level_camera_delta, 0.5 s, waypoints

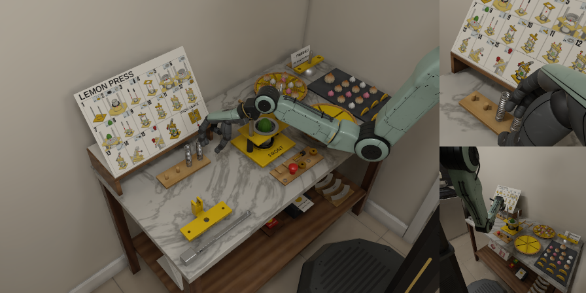R -38 978 978, -29 92 -25, -81 -10 57, 34, tips 19 30 148, 30 83 150, 8 83 150, -13 48 80. Base. Camera 1116, -1 71 70, 100 1 0

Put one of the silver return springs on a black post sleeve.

R418505522501502505501t500500500i500499500m500501500r500500500 B500500500
